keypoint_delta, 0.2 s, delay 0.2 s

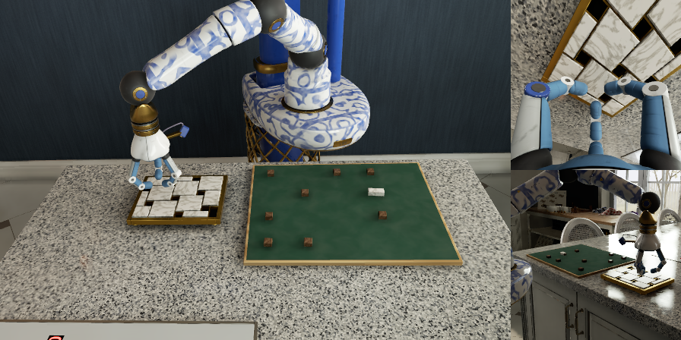R -270 640 892, 0 100 -1, 9 -1 -100, 28, tips 0 -22 132, 19 11 133, -19 11 133. Base. Camera 694, -3 56 82, 100 5 0

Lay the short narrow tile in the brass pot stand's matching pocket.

R600497495488501502514501499t500500500i501500500m500500500 B500500500
